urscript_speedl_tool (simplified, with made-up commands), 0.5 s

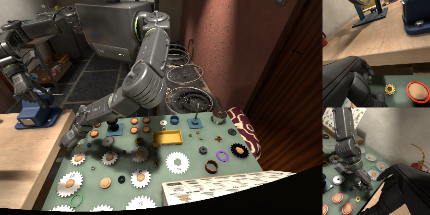R -463 363 461, 32 94 12, 35 0 -94, 48, tips 12 -2 105, 12 81 105, 6 37 62, -8 33 55, -18 32 50. L -393 556 395, -20 94 27, 80 0 60, 24, tips 13 -14 91, 13 -65 92, 5 -37 63, -8 -34 56, -17 -33 50. Base. Camera 1404, 0 66 75, 100 0 0

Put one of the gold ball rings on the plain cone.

right: speedl(in_tool([0.000, 0.000, 0.000, 0.00, 0.00, 0.00]), a=5)
right: rq_move(103)
right: set_thumb([0.000, 0.000, 0.000])
right: set_index([0.000, 0.000, 0.000])
right: set_middle([0.000, 0.000, 0.000])
right: set_ring([0.000, 0.000, 0.000])
right: set_little([0.000, 0.000, 0.000])
left: speedl(in_tool([-0.001, 0.002, 0.000, -0.01, 0.00, 0.00]), a=5)
left: rq_move(179)
left: set_thumb([0.000, 0.000, 0.000])
left: set_index([0.000, 0.000, 0.000])
left: set_middle([0.000, 0.000, 0.000])
left: set_ring([0.000, 0.000, 0.000])
left: set_little([0.000, 0.000, 0.000])
set_base([0.000, 0.000, 0.000])
